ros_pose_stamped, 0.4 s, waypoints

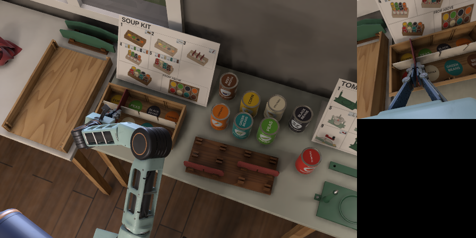R 555 260 75, 68 -5 -73, -8 -100 0, 3. Camera -12 -242 1575, 37 15 -92, 26 -96 -6
pose: {position: {x: 0.5547, y: 0.2602, z: 0.0753}, orientation: {x: 0.931, y: -0.036, z: 0.364, w: 0.013}}
gripper: {position: 0.0033}

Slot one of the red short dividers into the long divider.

pose: {position: {x: 0.5547, y: 0.2601, z: 0.0583}, orientation: {x: 0.931, y: -0.036, z: 0.364, w: 0.013}}
gripper: {position: 0.0000}
